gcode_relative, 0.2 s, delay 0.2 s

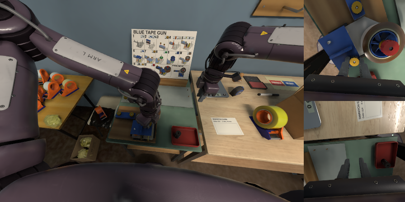R 483 -207 1033, 0 -1 -100, -100 0 0, 25. L 346 41 959, 0 0 -100, 85 -53 0, 23. Base. Head 6 53. Camera 130 6 1437, 60 6 -80, 10 -100 0

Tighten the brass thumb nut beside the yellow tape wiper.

T2 G91 G1 X0.0 Y0.0 Z0.0 A-0.1 B0.1 C-25.6 S14.1
